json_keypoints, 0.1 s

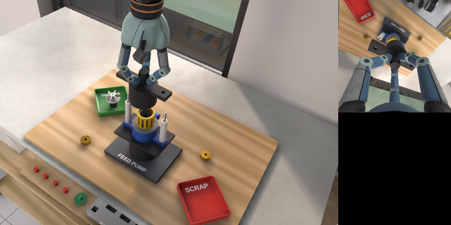R 444 -162 272, 1 0 -100, 15 99 0, 16, tips 0 -15 145, 15 8 145, -14 8 145. Camera -19 -392 689, 67 24 -71, 41 -91 9
{"arm": {"points": [442.8, -161.9, 392.2, 441.0, -180.1, 272.3, 446.4, -144.3, 272.2], "thumb": [0.0, -15.3, 145.3], "index": [14.5, 8.4, 145.5], "middle": [-14.0, 8.2, 145.3]}}

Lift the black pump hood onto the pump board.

{"arm": {"points": [441.9, -136.3, 412.2, 440.4, -147.2, 292.3, 445.3, -126.2, 292.2], "thumb": [0.0, -3.1, 138.8], "index": [-2.4, -1.0, 135.2], "middle": [2.7, -1.1, 135.0]}}
